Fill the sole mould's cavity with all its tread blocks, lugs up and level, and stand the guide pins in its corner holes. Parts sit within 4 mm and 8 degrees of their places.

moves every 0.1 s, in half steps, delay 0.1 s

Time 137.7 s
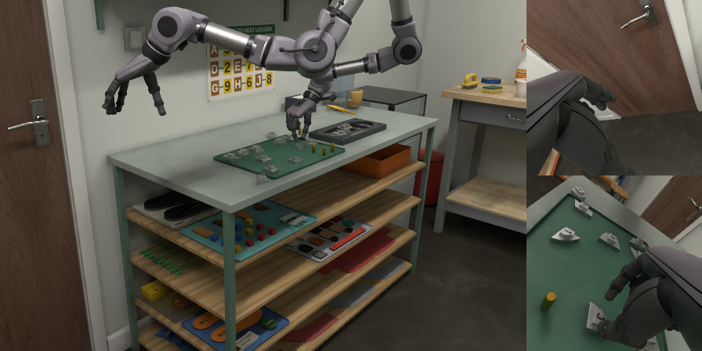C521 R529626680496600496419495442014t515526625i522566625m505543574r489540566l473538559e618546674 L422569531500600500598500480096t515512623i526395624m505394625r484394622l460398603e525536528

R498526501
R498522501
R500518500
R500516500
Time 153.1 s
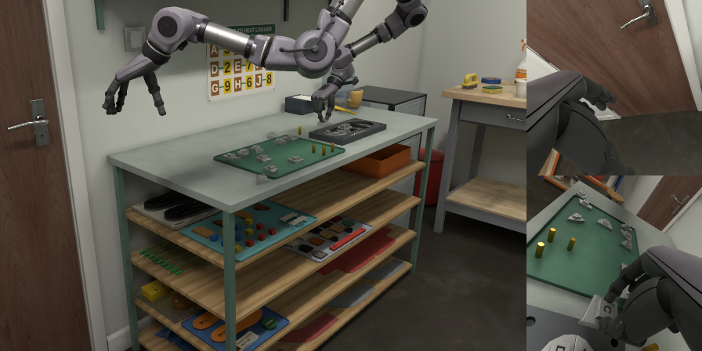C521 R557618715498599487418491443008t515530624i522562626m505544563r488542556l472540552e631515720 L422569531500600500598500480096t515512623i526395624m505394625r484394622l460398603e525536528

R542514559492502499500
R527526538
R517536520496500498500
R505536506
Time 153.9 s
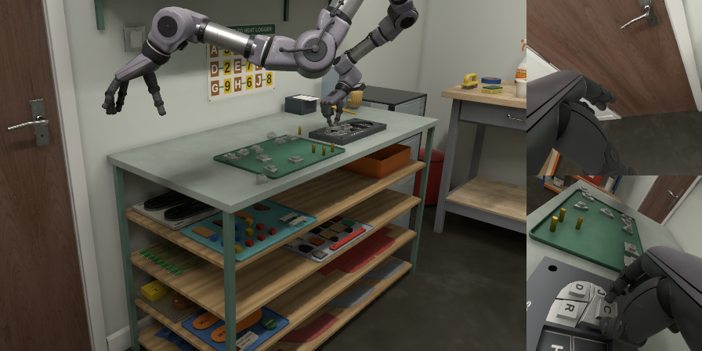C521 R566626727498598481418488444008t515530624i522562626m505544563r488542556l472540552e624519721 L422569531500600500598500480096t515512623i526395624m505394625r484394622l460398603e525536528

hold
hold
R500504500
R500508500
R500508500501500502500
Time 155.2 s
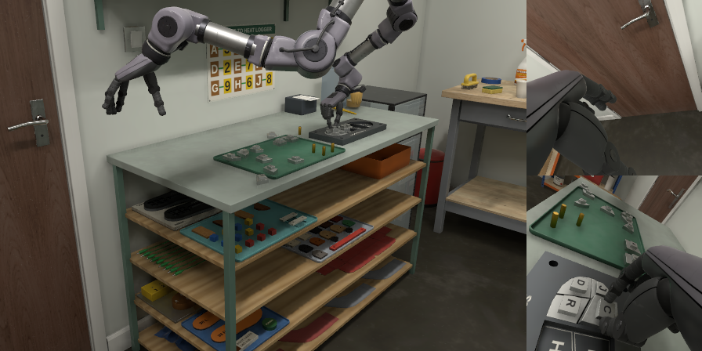C521 R566628728498598482418488444008t515530624i522562626m505544563r488542556l472540552e623521719 L422569531500600500598500480096t515512623i526395624m505394625r484394622l460398603e525536528

R500504497508500501500
hold
R500502500503500500500
R500500500
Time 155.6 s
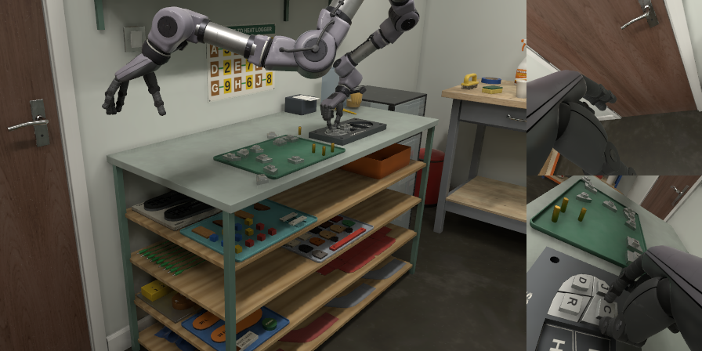C521 R566629727498599487418491444008t515531624i522562626m505544563r488542556l472540552e625521719 L422569531500600500598500480096t515512623i526395624m505394625r484394622l460398603e525536528

hold
R500500500502500499500
R500502497507500499500
R500504494510500499500
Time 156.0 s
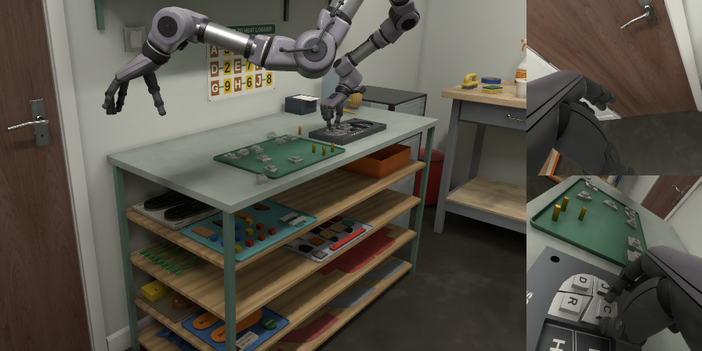C521 R566629727498599488418492444008t515531624i522562626m505544563r488542556l472540552e625521719 L422569531500600500598500480096t515512623i526395624m505394625r484394622l460398603e525536528

R500504497511500501500
R499502498508500501500
R500502500506500500500
R500504500
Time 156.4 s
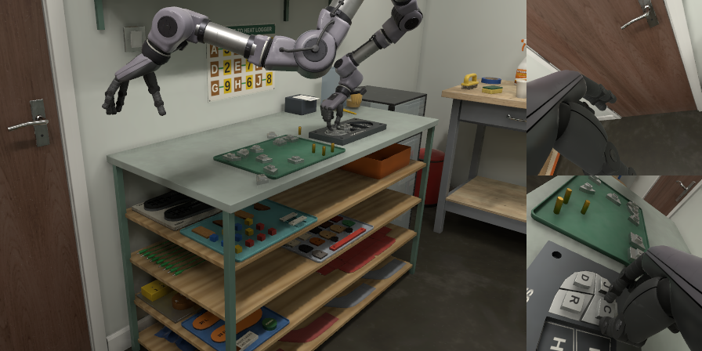C521 R566630727498600495418495443008t515531624i522562626m505544563r488542556l472540552e628520717 L422569531500600500598500480096t515512623i526395624m505394625r484394622l460398603e525536528

R500504500
hold
hold
Rt501505499i499495499
Rt500499500i500499500
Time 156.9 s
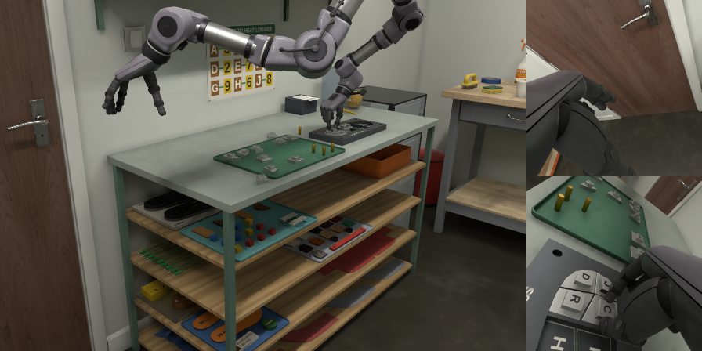C521 R566630727498600496418496443008t515531624i522562626m505544563r488542556l472540552e628521717 L422569531500600500598500480096t515512623i526395624m505394625r484394622l460398603e525536528

Ri500501500
hold
Rt500499500i500501499
Rt500498500
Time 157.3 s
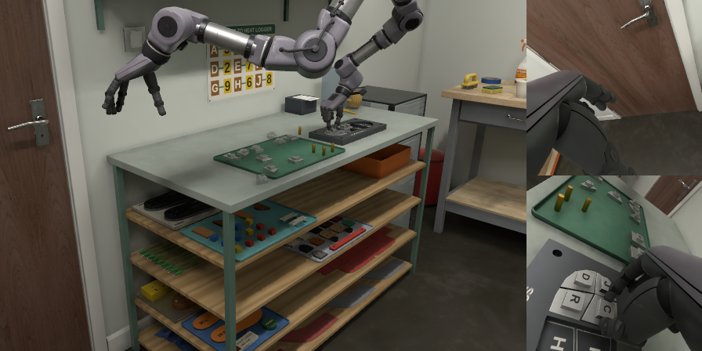C521 R566630727498600496418496443009t515530624i522564626m505544563r488542556l472540552e628521717 L422569531500600500598500480096t515512623i526395624m505394625r484394622l460398603e525536528

Rt500495500i500503500
Rt500495500
R500500500t500495500i500502500
R500498500t500498500
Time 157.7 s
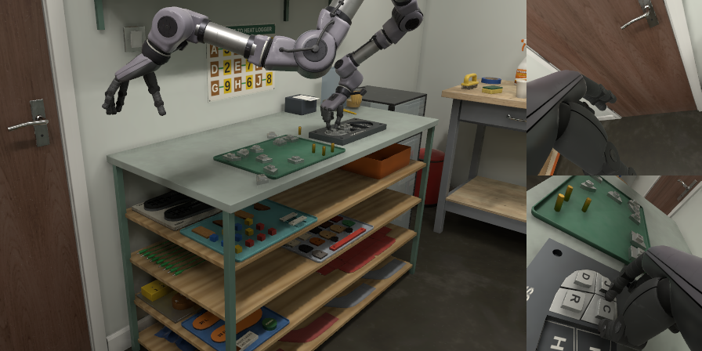C521 R566630727498600496418496443013t515527624i522566626m505544563r488542556l472540552e628521717 L422569531500600500598500480096t515512623i526395624m505394625r484394622l460398603e525536528

R499488498t500501500
R500476500
R492464499500504500500
R475454498500510500500m500499505r500499504l500499503
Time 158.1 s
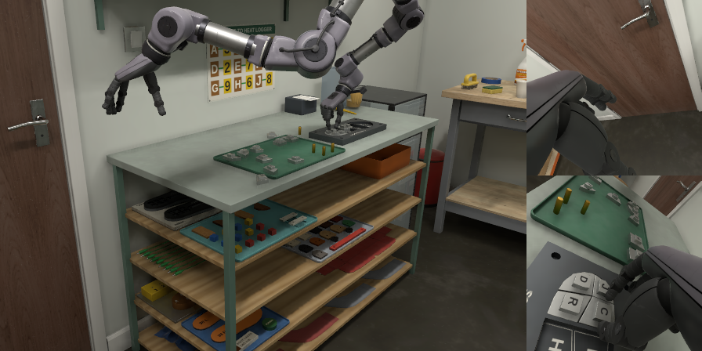C521 R566628727498600496418496443015t515525624i522567625m505544563r488542556l472540552e629518718 L422569531500600500598500480096t515512623i526395624m505394625r484394622l460398603e525536528

R448458494500520500500m500499507r500499505l501498505
R421476493500530500500m500499507r500500506l501498506
R397492490500536503500m500500506r500499506
R386498489500540503500l500500503
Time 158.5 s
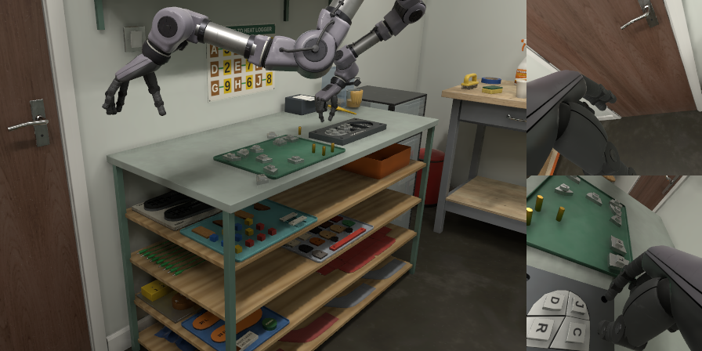C521 R557620727498600496411497454014t515526624i522567625m505543570r489541561l473538556e630515720 L422569532500600500598500480096t515512623i526395624m505394625r484394622l460398603e525536528

R387498491501540502500r500499503
R387500491501542502500
R387500491503542503500m500500501
R393502491503538503500i500499500
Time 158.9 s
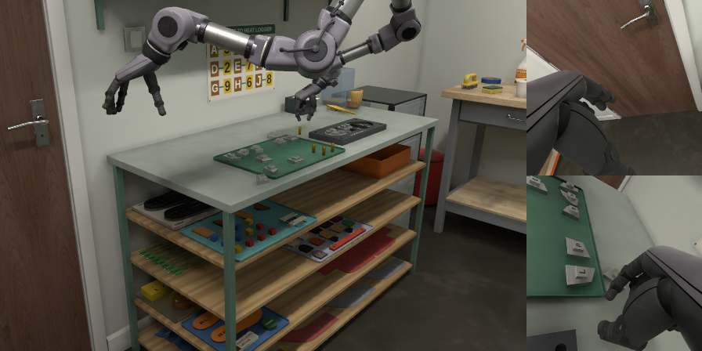C521 R534620725496600496402495481014t515526624i522567625m505543573r489540566l473538559e623531707 L422569531500600500598500480096t515512623i526395624m505394625r484394622l460398603e525536528

R403502491503536500500
R410506493503534500500
R428514493503526500500
R446524496503520500500
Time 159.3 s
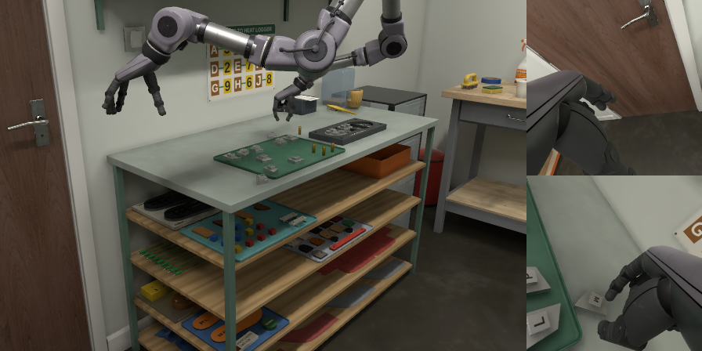C521 R513620723494600498400494507014t515526624i522566625m505543574r489540566l473538559e609544694 L422569531500600500598500480096t515512623i526395624m505394625r484394622l460398603e525536528

R468530496503512500500
R485532497
R497524500
R502512499500500500500
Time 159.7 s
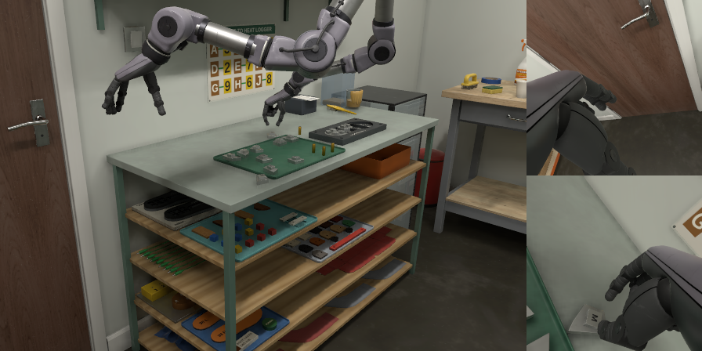C521 R505625723494600500402494516014t515526624i522566625m505543574r489540566l473538559e599548687 L422569531500600500598500480096t515512623i526395624m505394625r484394622l460398603e525536528

hold
R500500500
hold
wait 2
R500512500
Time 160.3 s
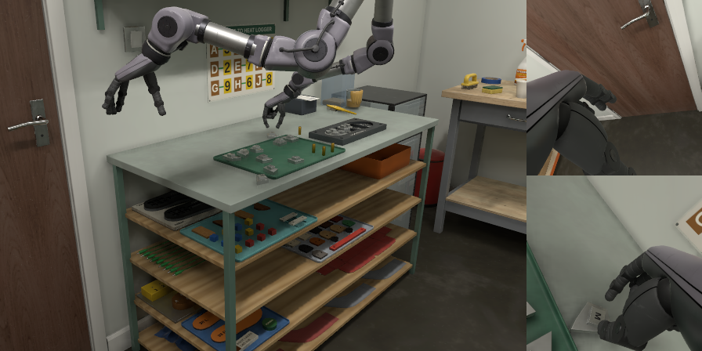C521 R505627722494600500402494516014t515526624i522566625m505543574r489540566l473538559e599548687 L422569531500600500598500480096t515512623i526395624m505394625r484394622l460398603e525536528

R500524500
R502528499
R500524500
R503522500
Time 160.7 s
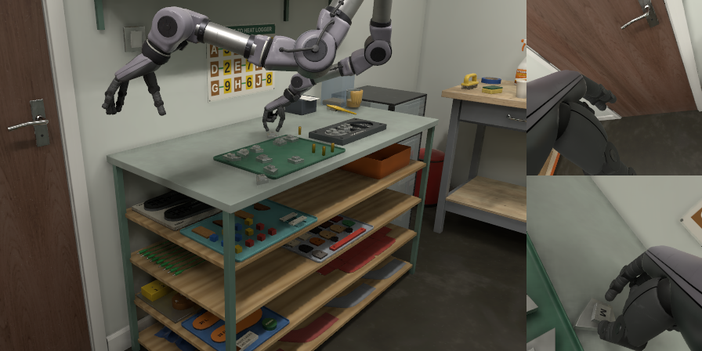C521 R505631722494600500402494516014t515526624i522566625m505543574r489540566l473538559e596548686 L422569531500600500598500480096t515512623i526395624m505394625r484394622l460398603e525536528

R500516500
R500508500
hold
Ri500501500
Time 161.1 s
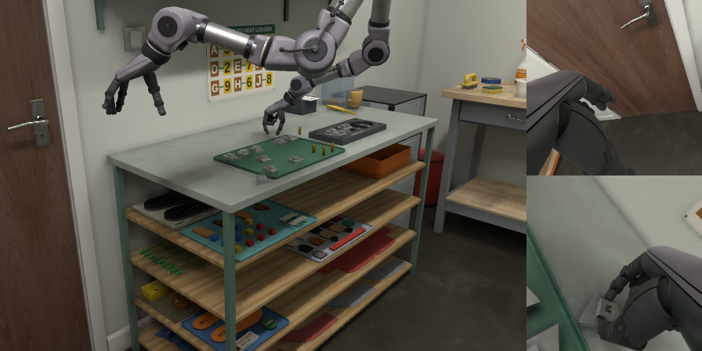C521 R505634723494600500402494516014t515526624i522566625m505543574r489540566l473538559e595548686 L422569531500600500598500480096t515512623i526395624m505394625r484394622l460398603e525536528

Rt500503500i500497500
Rt500504500i500496500
Rt500504500
Rt500504500i499495500
Rt500504500i500499500
R502504499t501501500i500498499
Rt501505499i500493498m500500498r500500499l500500499
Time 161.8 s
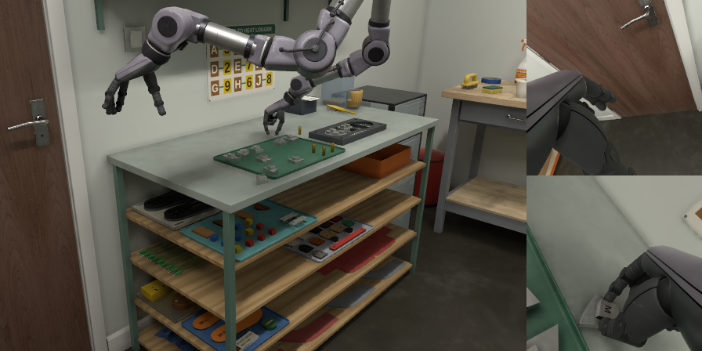C521 R505634723494600500402494516009t515530624i522564626m505543574r489540566l473538559e595548686 L422569531500600500598500480096t515512623i526395624m505394625r484394622l460398603e525536528

Rt501508498i499490497m500500497r500500497l500500497
Rm500500497
R502502499t501509497i499490497m500500497r500500497
R502500499m500500497r500500497l500500498
R500498500
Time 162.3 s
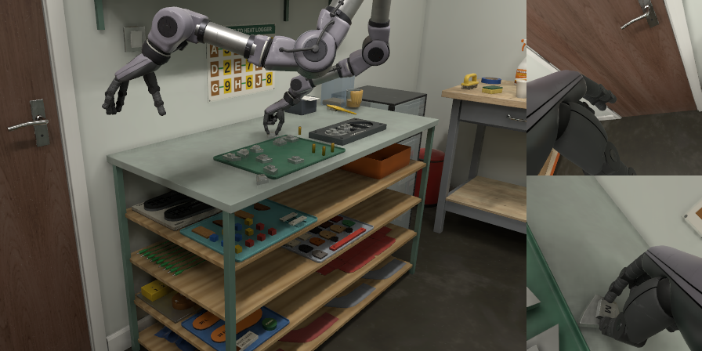C521 R505634722494600500402494516007t514531624i522562625m505543570r489540562l473538556e595548686 L422569531500600500598500480096t515512623i526395624m505394625r484394622l460398603e525536528

R500494500m500500497r500500497l500500498
R498488501
R500476500t502509498m500500497r500501497l500501498
R500458500
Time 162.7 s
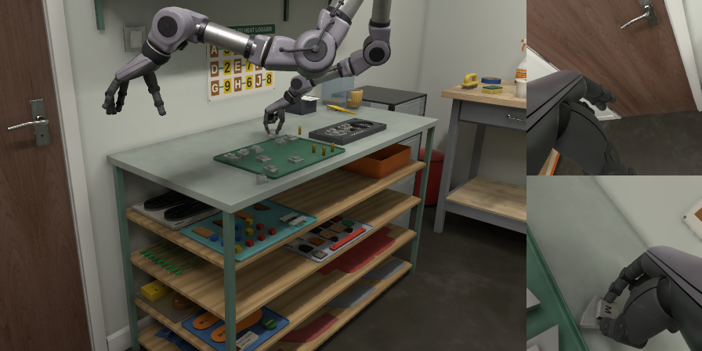C521 R505632722494600500401494516007t514530624i522562625m505543567r489540559l473538554e595548686 L422569531500600500598500480096t515512623i526395624m505394625r484394622l460398603e525536528

R500446500m500500497r500501498l500501498
R501444502
R498454501
R500478500m500501499r500502499l500501499
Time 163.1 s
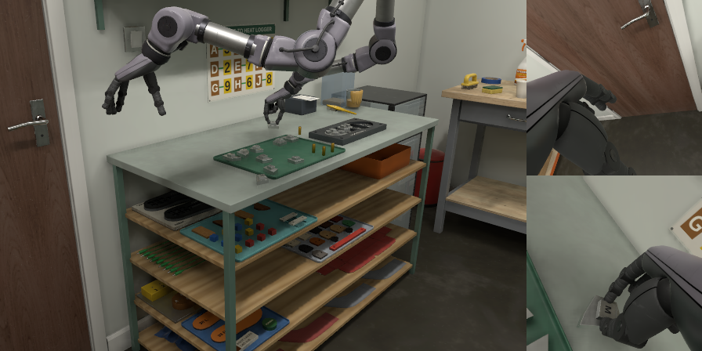C521 R506622723494600500402494516007t514530624i522562625m505543564r488541557l473539552e601547688 L422569531500600500598500480096t515512623i526395624m505394625r484394622l460398603e525536528

hold
R500500500
hold
R505498509500494500500
R514498522500484500500
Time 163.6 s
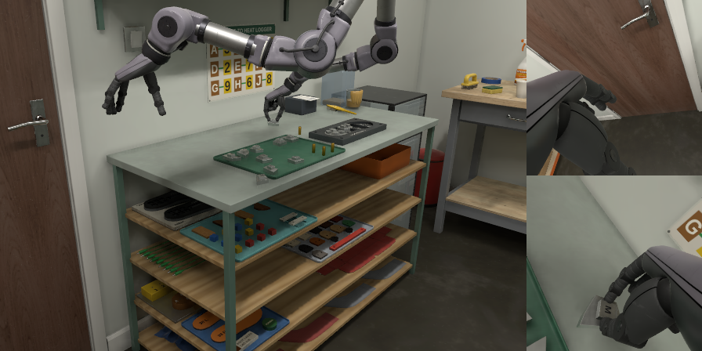C521 R505620722494600500402494516008t514530624i522562625m505544563r488543556l472540551e602547689 L422569531500600500598500480096t515512623i526395624m505394625r484394622l460398603e525536528

R528496539500474500500
R542494553500468500500
R559490560500468500500
R576490564497466500500
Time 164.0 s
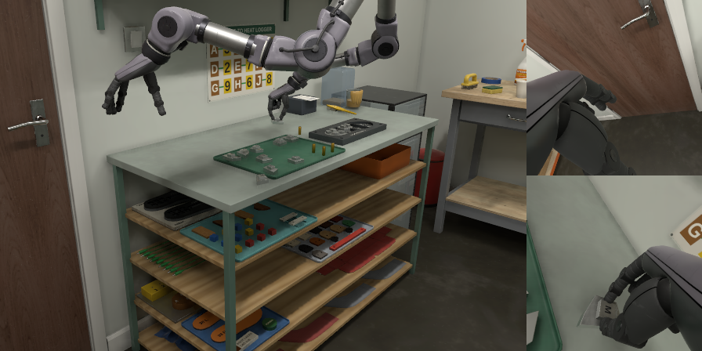C521 R511620729494600499400494500008t514530624i522562625m505544563r488543556l472540551e605542699 L422569531500600500598500480096t515512623i526395624m505394625r484394622l460398603e525536528

R589490558497468500500
R598492551499470498500
R605494537500474500500
R604496527498476501500
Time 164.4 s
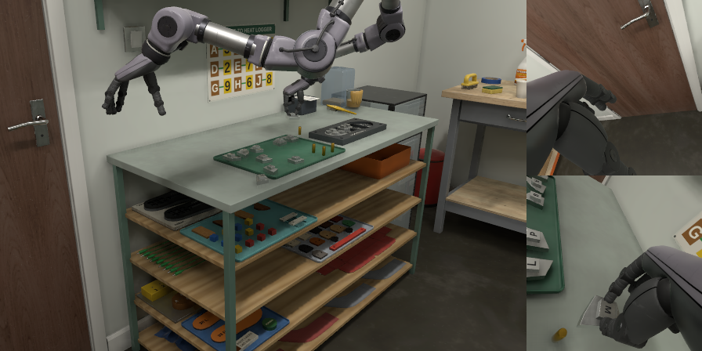C521 R528618741495600498403494478008t514530624i522562625m505544563r488543556l472540551e614528717 L422569531500600500598500480096t515512623i526395624m505394625r484394622l460398603e525536528

R607498522497478500500
R607498514499480498500
R611500508499482498500
R609500502499482498500
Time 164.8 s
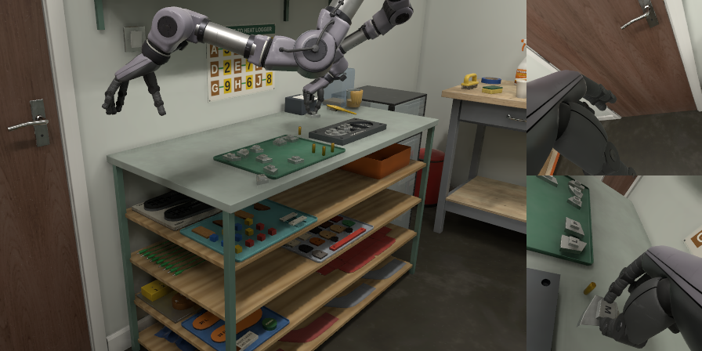C521 R549617745494600497407494463008t514530624i522562625m505544563r488543556l472540551e622513727 L422569531500600500598500480096t515512623i526395624m505394625r484394622l460398603e525536528

R611500498497484500500
R613500494497484500500
R609500489499486498500
R600500488499488498500
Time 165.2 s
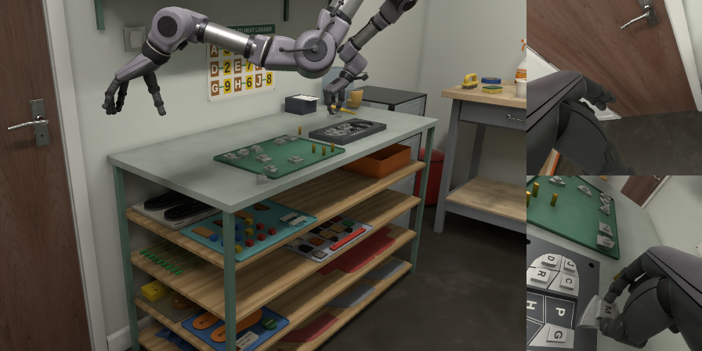C521 R572617745495600496412493453008t514530624i522562625m505544563r488543556l472540551e626503731 L422569531500600500598500480096t515512623i526395624m505394625r484394622l460398603e525536528

R589506487499490498500
R578514487497490500500
R556524489
R530534495500496500500t503509498m500501500
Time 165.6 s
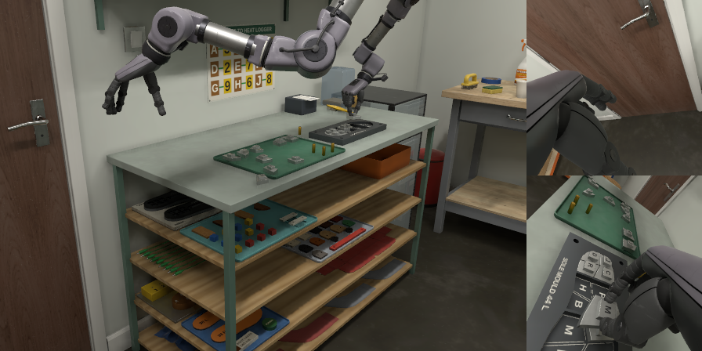C521 R591618742495600495416494446008t514530624i522562625m505544563r488543556l472540551e630500730 L422569531500600500598500480096t515512623i526395624m505394625r484394622l460398603e525536528

R512538498
R502534499
R500522500
hold
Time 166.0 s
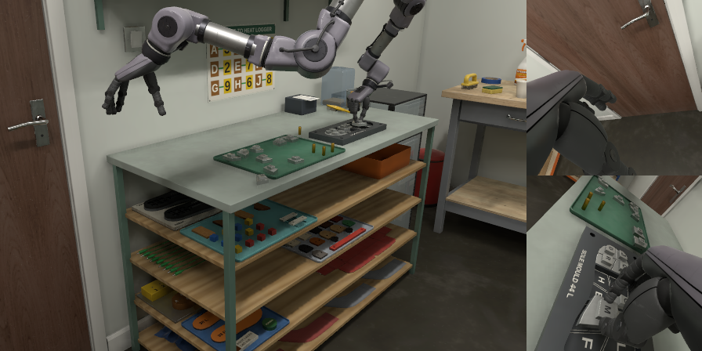C521 R595625742495600495417493445009t515530624i522562625m505545563r488543556l472540551e630509725 L422569531500600500598500480096t515512623i526395624m505394625r484394622l460398603e525536528

R500502500
hold
hold
hold
R498500501502498499500
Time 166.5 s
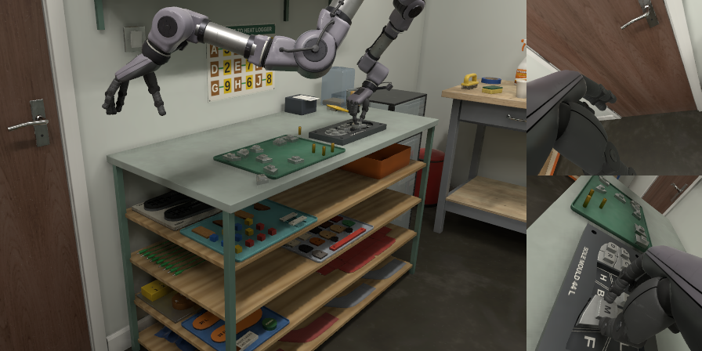C521 R595627742496600495417494445009t515530624i522562625m505545563r488543556l472540551e630510724 L422569531500600500598500480096t515512623i526395624m505394625r484394622l460398603e525536528

R498502501
R498506501502498499500
R500510500
R500510497
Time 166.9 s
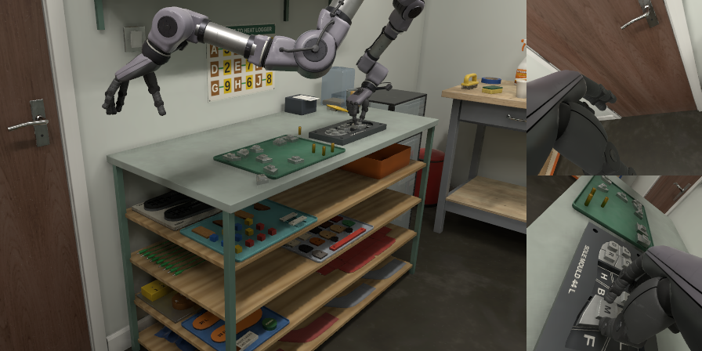C521 R594628742496600496418495443009t515530624i522562625m505545563r488543556l472540551e630511724 L422569531500600500598500480096t515512623i526395624m505394625r484394622l460398603e525536528

R500510497
R499508496
R499508496
R500506497
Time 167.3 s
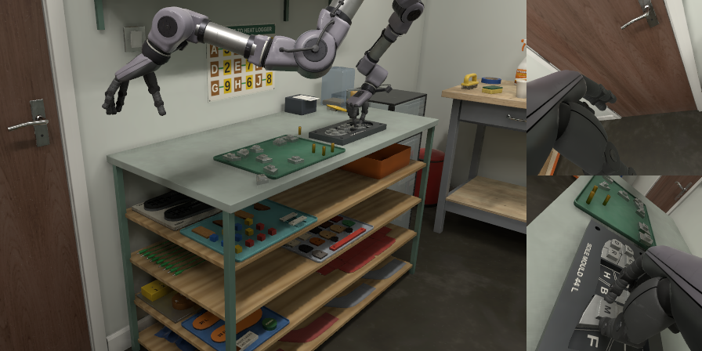C521 R594629741496600496418495443009t515530624i522562625m505545563r488543556l472540551e629513723 L422569531500600500598500480096t515512623i526395624m505394625r484394622l460398603e525536528

R499506498
R500504497
R500502494
hold
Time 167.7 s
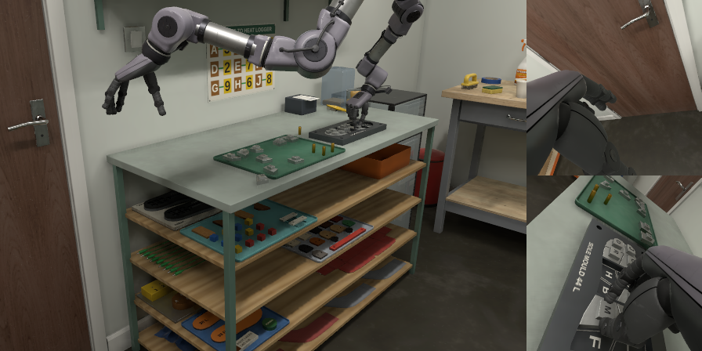C521 R594631741496600496418495443009t515530624i522561625m505545563r488543556l472540551e629514722 L422569531500600500598500480096t515512623i526395624m505394625r484394622l460398603e525536528

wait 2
Rt501505499i500496499
Rt500501500i500501500
Rt500499500
Ri500501500
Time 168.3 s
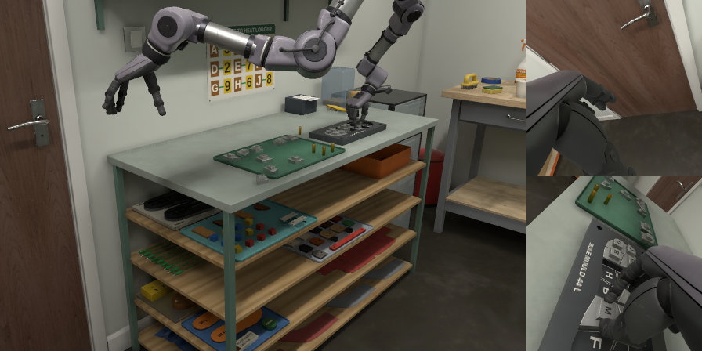C521 R594631740497600496418495443010t514529624i522562626m505545563r488543556l472540551e629514722 L422569531500600500598500480096t515512623i526395624m505394625r484394622l460398603e525536528

Rt501499500i500501500
Rt501499500
Rt501498500i500502500
Ri500502500
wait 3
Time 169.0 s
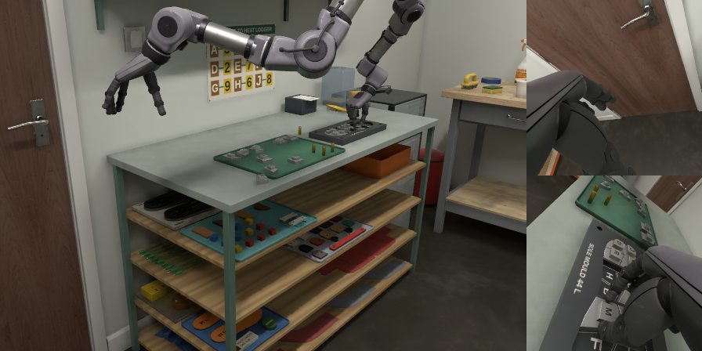C521 R594631740496600496418495443015t515525624i522565625m505545563r488543556l472540551e629514722 L422569531500600500598500480096t515512623i526395624m505394625r484394622l460398603e525536528

R500498500
R500488500
R498474501t500501500i500501500m500499502r500499502l500499502
R492460496m500499504r500498504l500499503
R477452488i500501500m500500506r500498506l500499504
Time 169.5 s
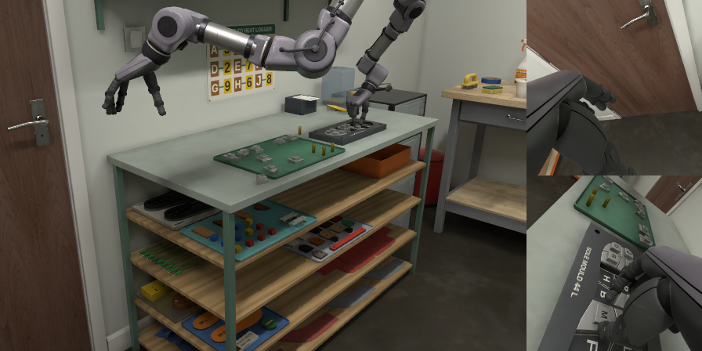C521 R594627740497600496418495443014t515526624i522565625m505545564r488542557l472539552e630511724 L422569531500600500598500480096t515512623i526395624m505394625r484394622l460398603e525536528

R453460469m500500506r500498506l500499505
R427476451m500500506r500499505l500499504
R410492437m500499505r500499504l500499503
R402498434l500500502
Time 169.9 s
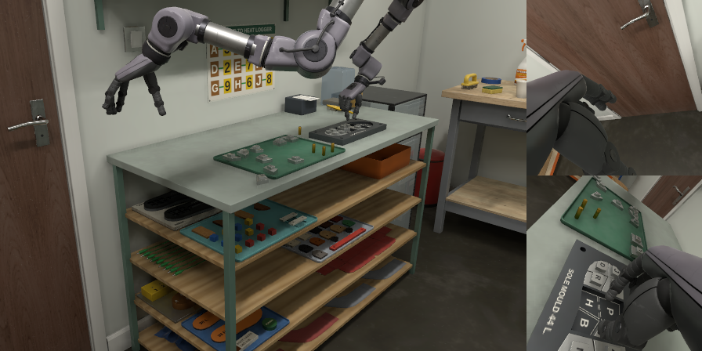C521 R583620733497600496418495443014t515526625i522566625m505544572r489540564l473538558e632502729 L422569531500600500598500480096t515512623i526395624m505394625r484394622l460398603e525536528

R400500435
R400500435l500500501
R400500435
R402500437
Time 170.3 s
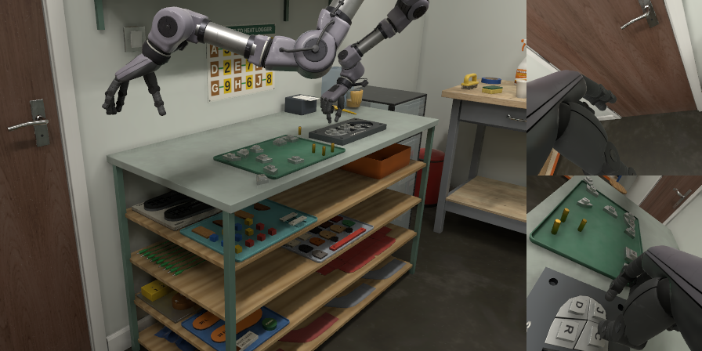C521 R563620720497600496418495443014t515526625i522566626m505543574r489540566l473538559e633511722 L422569531500600500598500480096t515512623i526395624m505394625r484394622l460398603e525536528

R403500438
R402500437501498502500
R404500437
R404500437
